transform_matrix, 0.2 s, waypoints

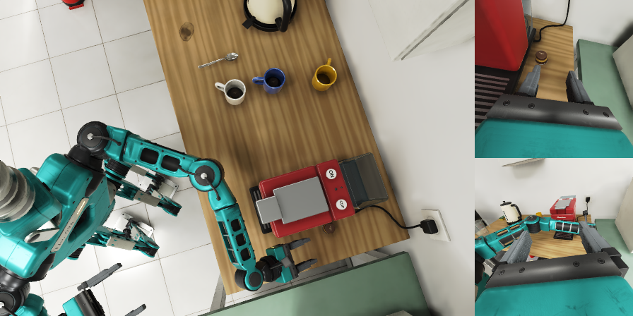R 332 -24 323, 47 88 -11, 88 -46 5, 94. L 702 231 65, 61 64 -46, 72 -69 -1, 52. Camera 461 246 1127, -7 12 -99, 88 47 0
right matrix: 0.007 0.885 0.466 0.332 0.119 -0.463 0.878 -0.024 0.993 0.049 -0.108 0.323; gripper: 0.094
left matrix: 0.322 0.720 0.615 0.702 0.324 -0.694 0.643 0.231 0.890 -0.008 -0.456 0.065; gripper: 0.052

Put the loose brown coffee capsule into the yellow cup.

right matrix: 0.007 0.885 0.465 0.332 0.118 -0.463 0.878 -0.024 0.993 0.049 -0.108 0.323
left matrix: 0.260 0.783 0.565 0.714 0.326 -0.622 0.712 0.266 0.909 -0.001 -0.417 0.053
